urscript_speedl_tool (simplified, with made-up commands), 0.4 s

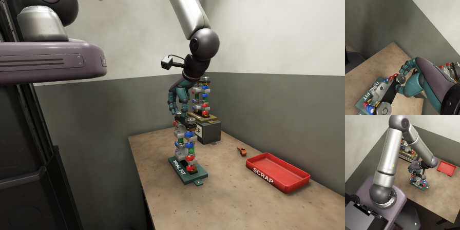R 14 162 535, 0 100 0, -52 0 85, 35, tips 15 22 124, 24 72 125, 6 72 125, -10 40 66, -21 39 59. Base. Camera 372, -2 30 95, 100 6 0

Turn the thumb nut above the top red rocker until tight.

speedl(in_tool([0.000, 0.001, 0.000, 0.00, 0.00, -1.96]), a=5)
rq_move(162)
set_thumb([0.000, 0.000, 0.000])
set_index([0.000, 0.000, 0.000])
set_middle([0.000, 0.000, 0.000])
set_ring([0.000, 0.000, 0.000])
set_little([0.000, 0.000, 0.000])
set_base([0.000, 0.000, 0.000])
